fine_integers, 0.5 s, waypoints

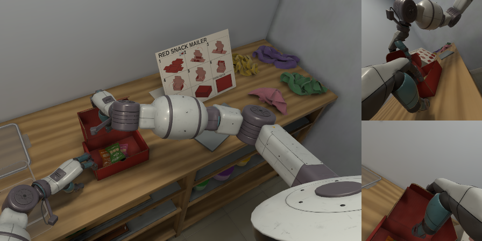R 859 86 190, 32 -1 -95, 95 -3 32, 90, tips 21 4 153, 30 116 155, 6 115 155. L 722 217 71, 23 -48 -85, -37 76 -53, 58, tips 22 -19 153, 30 -97 155, 6 -97 154. Base. Camera 115 306 1034, 52 -41 -75, -53 -84 10
85888,8626,18956,20718,20152,3318,9035,2076,448,15312,3014,11575,15468,582,11469,15452,72181,21685,7074,-6566,28296,-8174,5764,2178,-1871,15288,3008,-9680,15471,563,-9669,15438,0,0,0

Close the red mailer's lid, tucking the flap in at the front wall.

78233,8831,17741,21806,21255,1333,8676,2085,455,15315,3012,11177,15463,581,11231,15434,72184,21792,5924,-6593,28472,-7742,4299,2164,-1880,15287,2975,-8152,15291,561,-9654,15433,-1,-3,-1
